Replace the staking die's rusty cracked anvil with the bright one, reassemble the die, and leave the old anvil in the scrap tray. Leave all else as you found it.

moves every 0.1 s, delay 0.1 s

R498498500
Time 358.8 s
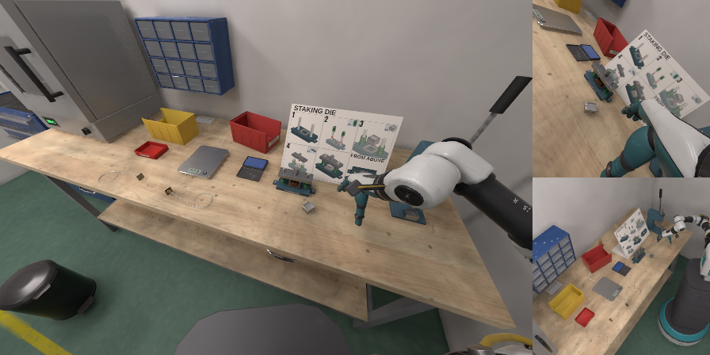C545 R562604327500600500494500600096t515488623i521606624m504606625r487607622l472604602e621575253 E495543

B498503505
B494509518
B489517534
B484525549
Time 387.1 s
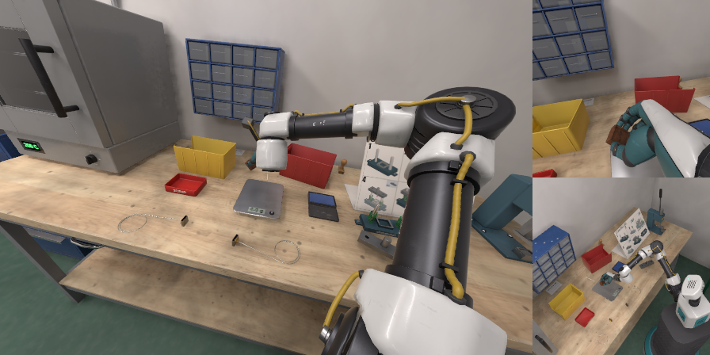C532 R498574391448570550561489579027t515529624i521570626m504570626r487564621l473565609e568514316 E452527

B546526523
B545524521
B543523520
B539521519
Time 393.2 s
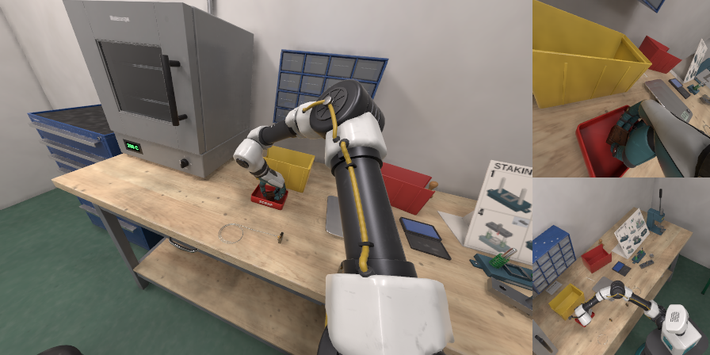C532 R516607391497599512596500527031t515526624i521572626m504572625r487566621l472567609e538516328 E452527

Rt500490500i500507500m500507500r500510500l500512500
Rt500492500i500503500m500503500
Rt500495500m500499500r500505500
R500496499m500498500
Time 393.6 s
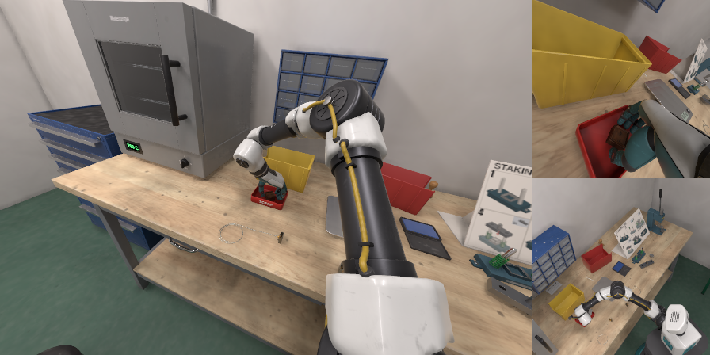C532 R516607391497599512596500527044t515518624i521577626m504577625r487575621l472578609e538516328 E452527

R500488499i500499500
R500477498
R500468495502501501500
R500464492504502502500
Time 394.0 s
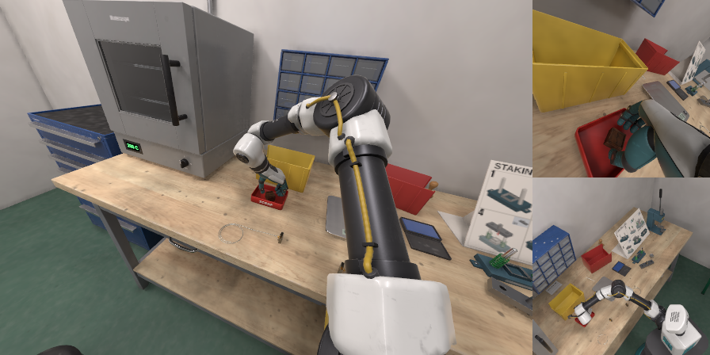C532 R516600391496599513597500526044t515517624i521576626m504576625r487576621l472579609e540513325 E452527

R500471489508505504500
R500480486511507506500
R500486484513509508500
R500486484514509508500
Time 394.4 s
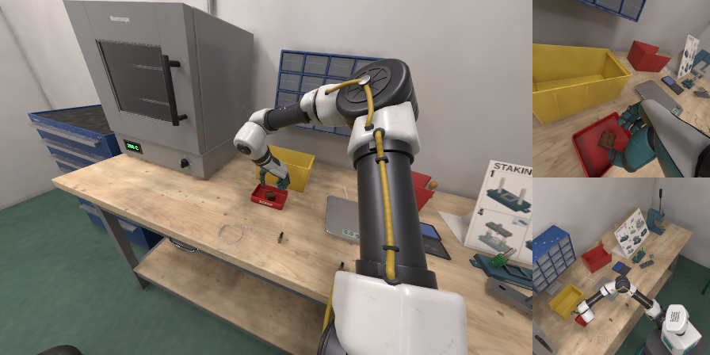C532 R516591387490596527598505518044t515517624i521576626m504576625r487576621l472579609e547508321 E452527

R500487483514509508500
R499487483514509507500
R499487483513509508500
R499487483513509508500
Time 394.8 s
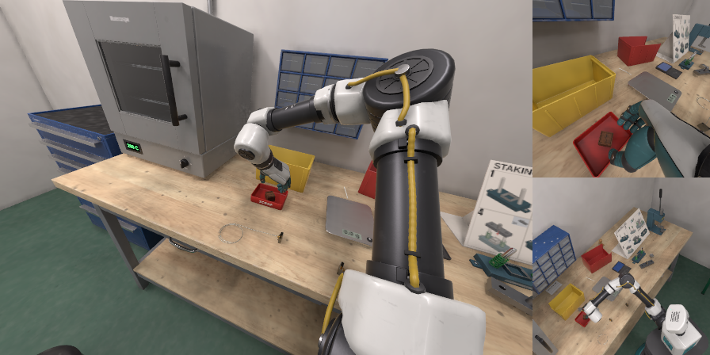C532 R515586381485587547599513507044t515517624i521576626m504576625r487576621l472579609e553505317 E452527

R499488483514509508500
R499488483514509507500
R499488484513508507500
R499488485512508507500
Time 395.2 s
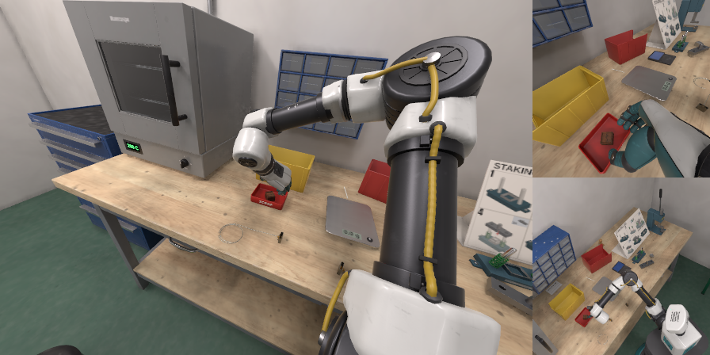C532 R515581376484574565597523498044t515517624i521576626m504576625r487576621l472579609e556502313 E452527

R499491488510507506500
R499493491507505504500
hold
R500497497
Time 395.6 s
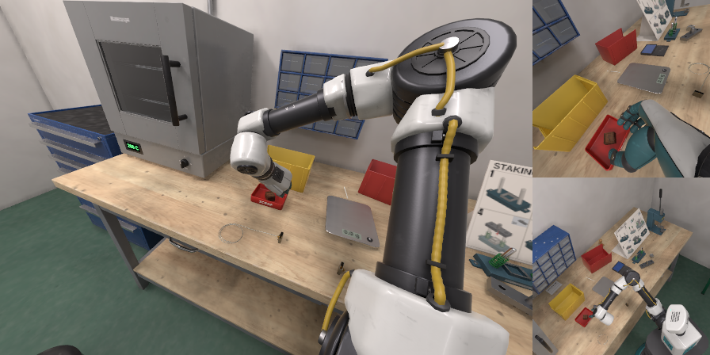C532 R515578373485566574596529494044t515517624i521576626m504576625r487576621l472579609e555499310 E452527

R500498498500500500500
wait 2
B499499499
B496498498
B492495495
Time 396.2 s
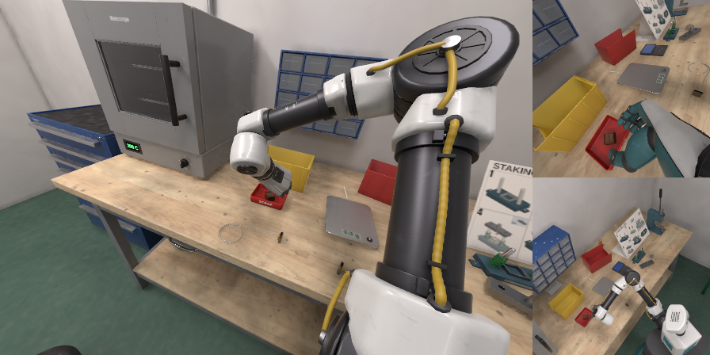C532 R515578372485566573596529494044t515517624i521576626m504576625r487576621l472579609e556499310 E452527

R502498498 B487492492
B483490489
B479488487
B475485484
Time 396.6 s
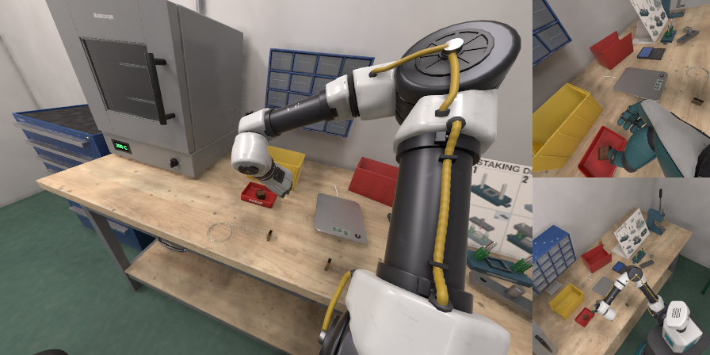C532 R515578372485566573596529494044t515517624i521576626m504576625r487576621l472579609e556500310 E452527

B471483482
B468482479
B465480477
B462478476
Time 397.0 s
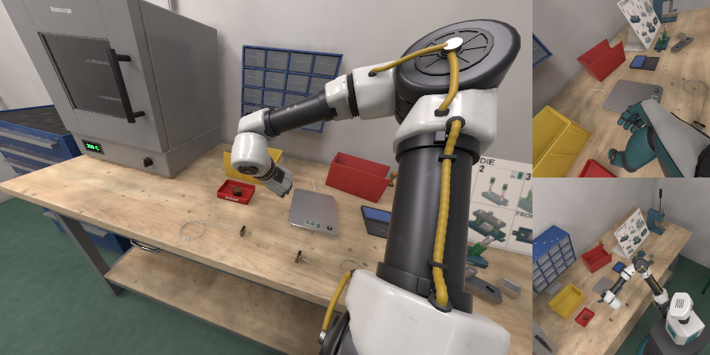C532 R515578372485566573596529494044t515517624i521576626m504576625r487576621l472579609e556499310 E452527

B459476474
B456475472
B454474471
B454474471
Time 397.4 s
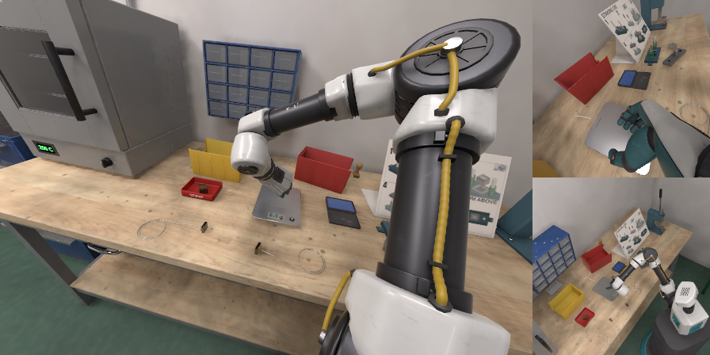C532 R515578372485566573596529494044t515517624i521576626m504576625r487576621l472579609e556499310 E452527

B453474470
B452473470
B452472470
B452473470
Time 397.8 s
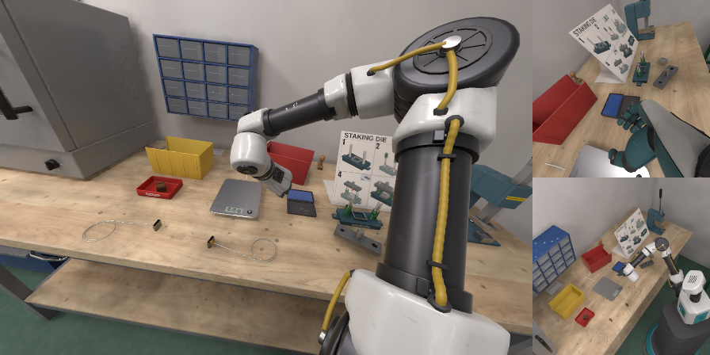C532 R515578372485566574596529494044t515517624i521576626m504576625r487576621l472579609e555499310 E452527

B452473469
B454474470
B454474471
B457476473
